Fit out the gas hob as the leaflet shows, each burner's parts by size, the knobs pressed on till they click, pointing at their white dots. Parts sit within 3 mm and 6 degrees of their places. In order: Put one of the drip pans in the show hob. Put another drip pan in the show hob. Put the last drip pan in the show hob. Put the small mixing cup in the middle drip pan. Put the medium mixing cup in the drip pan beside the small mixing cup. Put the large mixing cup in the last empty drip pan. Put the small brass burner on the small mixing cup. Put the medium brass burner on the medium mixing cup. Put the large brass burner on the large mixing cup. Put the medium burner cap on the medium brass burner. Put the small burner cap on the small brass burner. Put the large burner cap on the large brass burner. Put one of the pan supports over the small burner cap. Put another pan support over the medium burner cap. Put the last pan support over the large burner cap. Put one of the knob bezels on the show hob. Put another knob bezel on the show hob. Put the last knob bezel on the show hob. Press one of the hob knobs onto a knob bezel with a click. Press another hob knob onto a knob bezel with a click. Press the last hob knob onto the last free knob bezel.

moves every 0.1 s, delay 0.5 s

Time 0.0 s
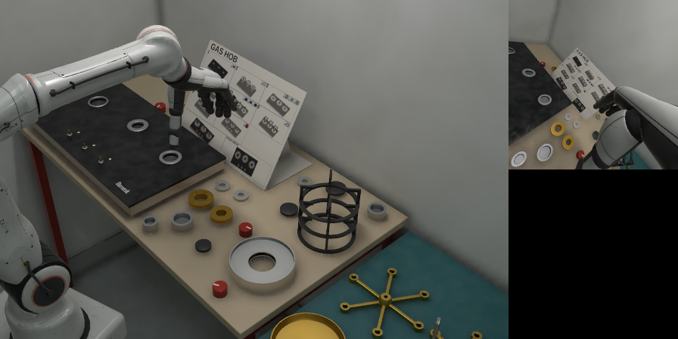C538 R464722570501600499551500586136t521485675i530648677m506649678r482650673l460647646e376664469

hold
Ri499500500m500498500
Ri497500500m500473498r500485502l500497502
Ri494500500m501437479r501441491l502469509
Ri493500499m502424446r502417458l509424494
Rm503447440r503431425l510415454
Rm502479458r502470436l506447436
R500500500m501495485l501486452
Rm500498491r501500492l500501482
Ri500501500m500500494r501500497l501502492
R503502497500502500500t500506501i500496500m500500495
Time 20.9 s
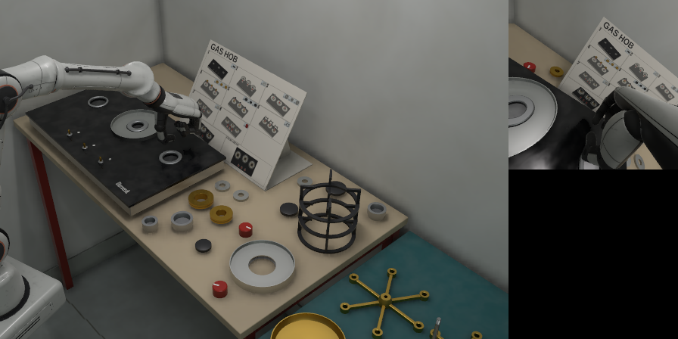C538 R446783639498600500580501561008t525546655i525588657m509562605r486557594l469556584e362681540

R529502446499510499500
R530502446499509500500
R532501446499509500500
R533502448498510499500
R534502449498510499500
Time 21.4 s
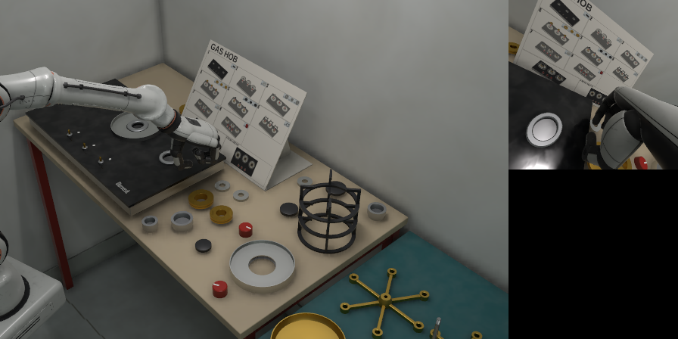C538 R461784608498600500589502545008t525546655i525588657m509562605r486557594l469556584e360679530

R535502450499509499500
R537502449499509499500
R539501451499510499500
R541502453499510499500
R541503456499510499500
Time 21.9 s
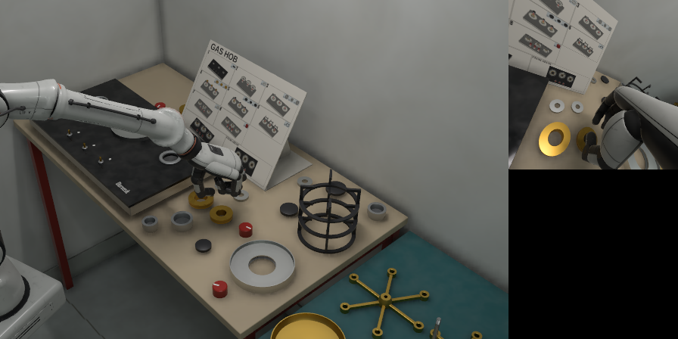C538 R477786579497600500596502528008t525546655i525588657m509562605r486557594l469556584e363678525

R542504459498509499500
R540504465498508499500
R536505470499507498500
R529505477499506498500
R522505483499505498500
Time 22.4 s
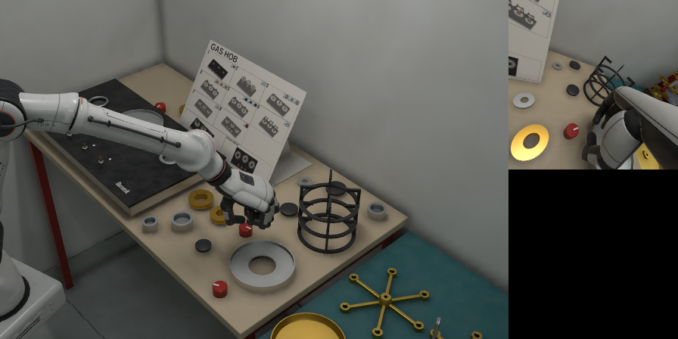C538 R498787552497600501599503510008t525546655i525588657m509562605r486557594l469556584e374682522

R515504489499503498500
R509504494499502499500
R505502498
R503501499
hold
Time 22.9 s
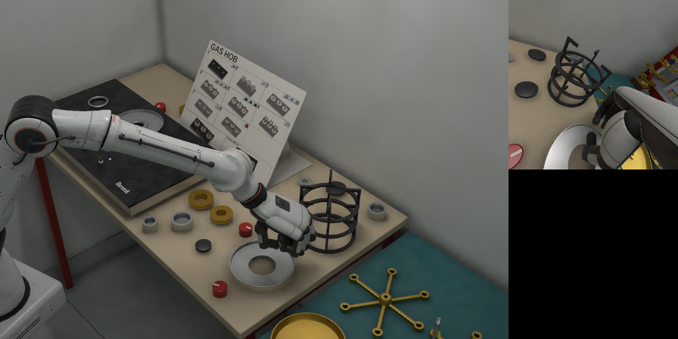C538 R518790533497600501600503496008t525546655i525588657m509562605r486557594l469556584e390690520

hold
hold
hold
hold
R498499501
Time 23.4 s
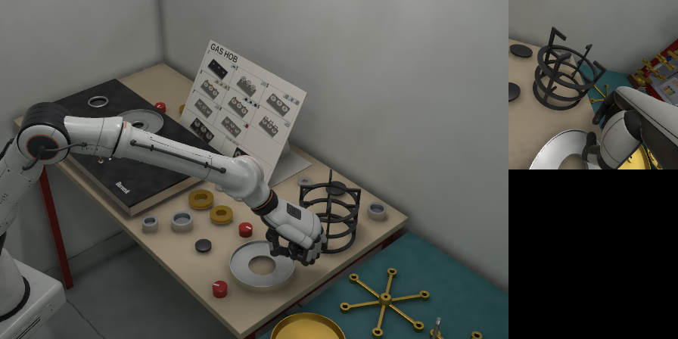C538 R523792530497600500600503493008t525546655i525588657m509562605r486557594l469556584e394693519

hold
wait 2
R498502501
R497506501
R497511501
R498512501
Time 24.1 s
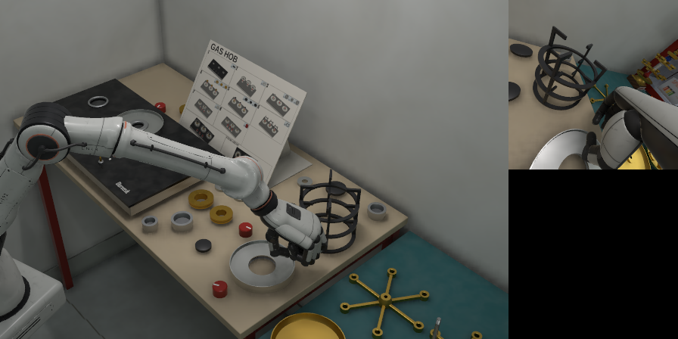C538 R523793530498600500600502493008t525546655i525588657m509562605r486557594l469556584e394693520

R499510500
R499507500
R499504500
R499502500
hold
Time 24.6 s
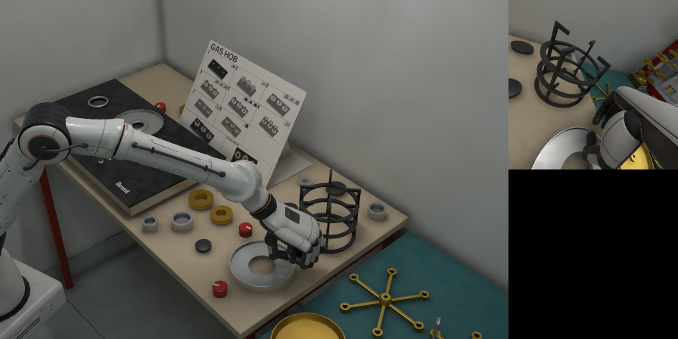C538 R523797531498600500600502493008t525546655i525588657m509562605r486557594l469556584e395693520

R499500500
Rt500505500i501495500
hold
Ri501495500
Rt499502500i500495500
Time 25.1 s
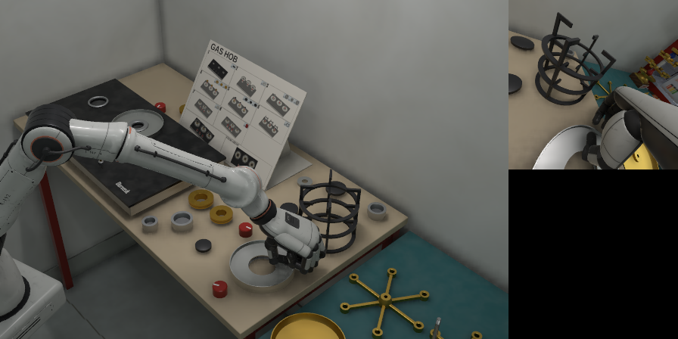C538 R523800531498600500600502493007t525546655i525588657m509562605r486557594l469556584e396694520

Rt499502500i500495500
Rt499503500i500495500
Rt500503500i501495500
Rt501504500i501495500
Rt500504500i500499499
Rt500504500
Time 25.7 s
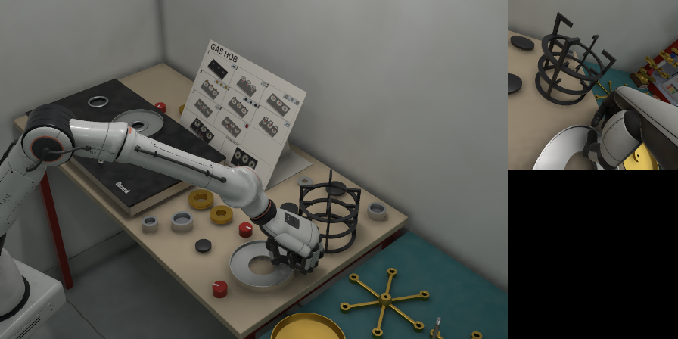C538 R523800531498600500600502493000t524551655i526581657m509562605r486557594l469556584e396694520

Rt501506497i501492496m500500498r500500498l501500499
Rt502512493i503483491m500499495r500500496l501501496
Rt503518488i505478486r500500496
Rm500500495r500500496l501501496
Rt503519489i503480487m500500495r500500496l501501497
Rr500500496l500501497
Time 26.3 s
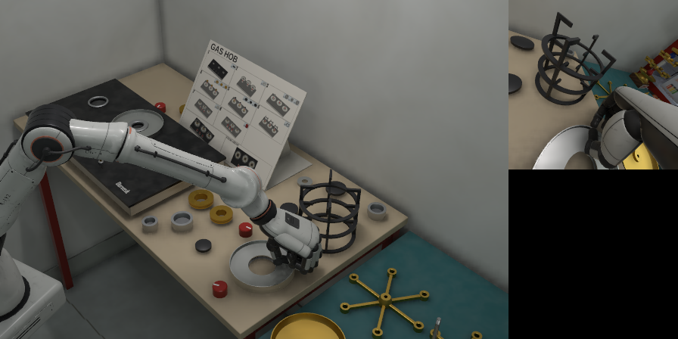C538 R523800531498600500600502493000t524556655i526577657m509562606r486557594l469556584e396694520

Rm500500496r499501496l500501497
Rm500500496r499501496l500501497
hold
R499496500m500501496r500501496l500501497
R498490500
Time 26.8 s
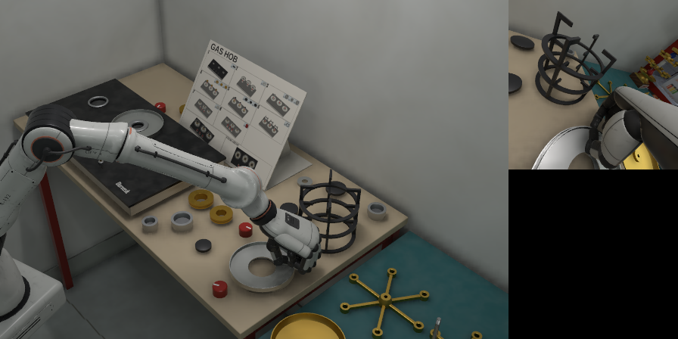C538 R523800531497600500600503493000t524557653i527574656m509561598r486557588l470557579e396694520

R496485502
R492482505500499500500m500502498r500502499l500500499
R486480510500497500500
R479480516500496500500
R473483522500494500500
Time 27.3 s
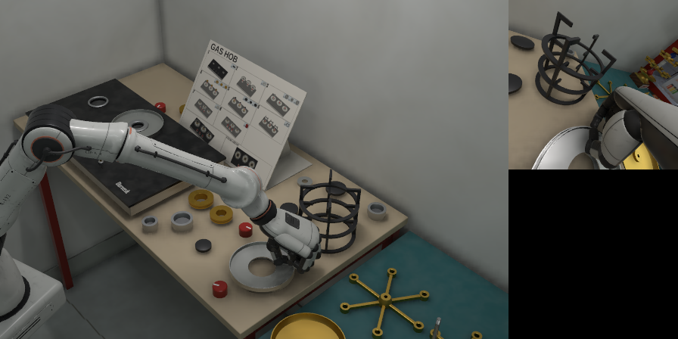C538 R523800531497600500600503493000t524557653i527574656m509562592r486558582l469559575e396694520

R468485528500493500500
R466486532500492501500
R466487535500492501500
R468489537500492501500
R469491539500492502500
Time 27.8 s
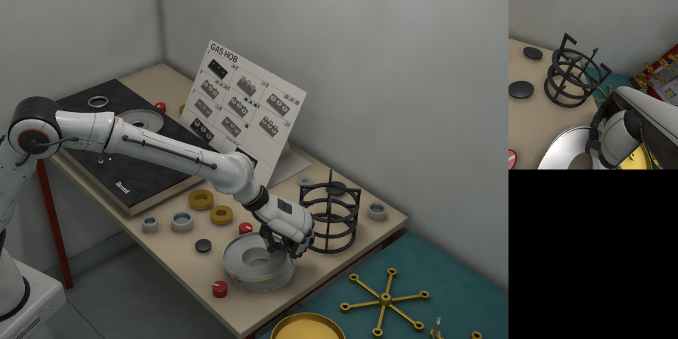C538 R517791535498600500600502496000t524557653i527574656m509564589r486560580l469559573e389689520

R470492541501491502500
R471492542501491501500
R473492542501492501500
R474492543501492502500
R475493543500492502500
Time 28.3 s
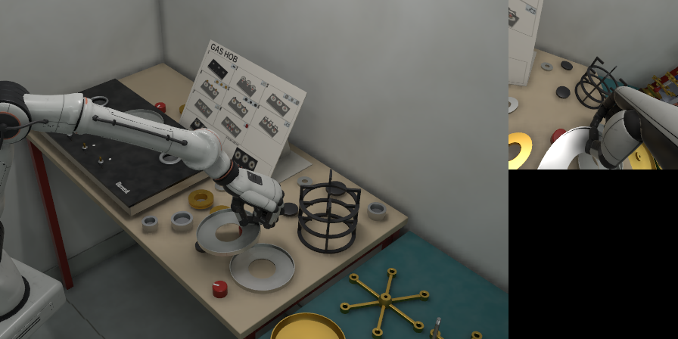C538 R500784552500600499599501510000t524557653i527574656m509564589r486560580l469559573e374682523

R476492544500491501500
R477492545501491501500
R478492544501492501500
R478492544501492501500
R478492546501491501500
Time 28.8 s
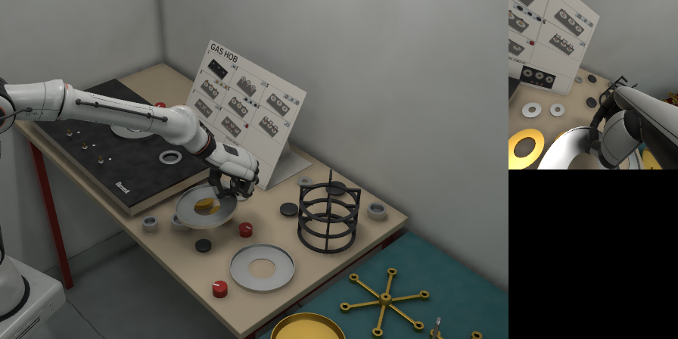C538 R485780575499600499597501526000t524557653i527574656m509564589r486560580l469559573e366679525

R478493545501491501500
R479494545501492501500
R479495545501492500500
R478498544501491500500
R479502541501492501500
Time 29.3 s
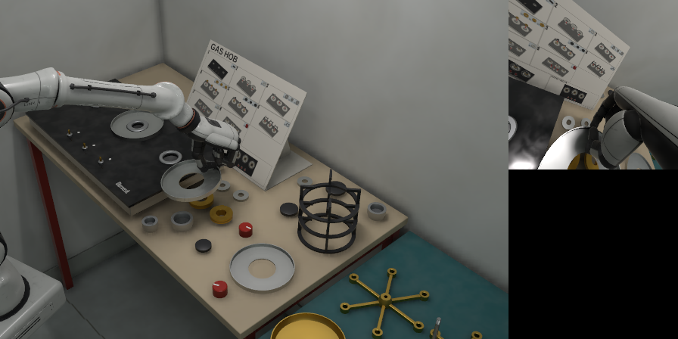C538 R473776600499600498591502541000t524557653i527574656m509564589r486560580l469559573e363679529

R481506537501493501500
R484509530501494500500
R488511522501496500500
R493510513502498500500
R496508505501499501500
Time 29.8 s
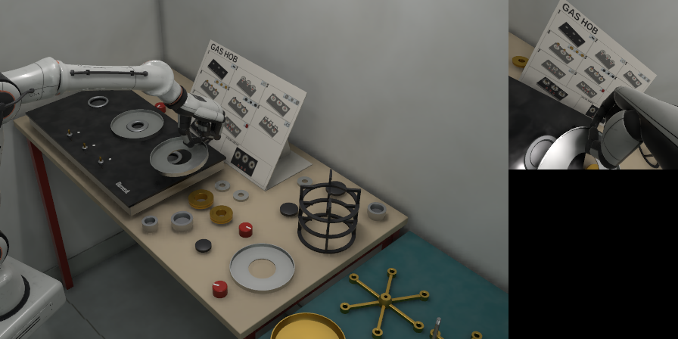C538 R461774625499600497583502555000t524557653i527574656m509564589r486560580l469559573e364681536

R498505501501499501500
R499503500
hold
hold
hold
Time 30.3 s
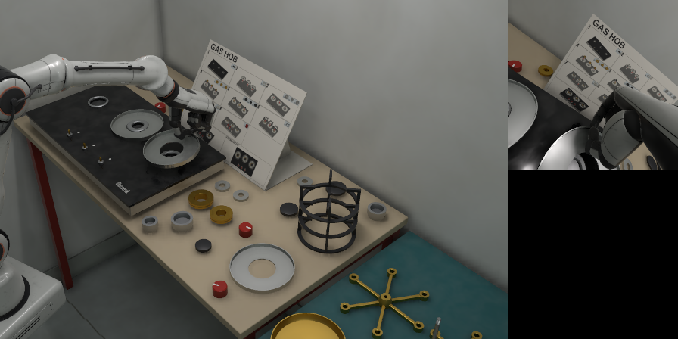C538 R454779640499600498578502562000t524557653i527574656m509564589r486560580l469559573e366683543

hold
R500499499
R501499499
R501499498
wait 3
R498499500
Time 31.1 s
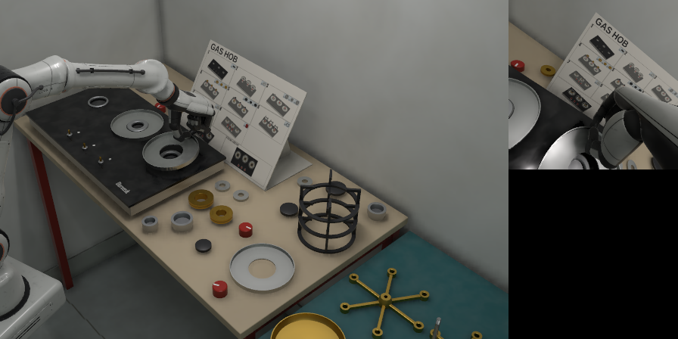C538 R453781640498600498577502563000t524557653i527574656m509564589r486560580l469559573e366683543

R497499502
R496498504
R497500503
R498502501
R499504499
R499505499
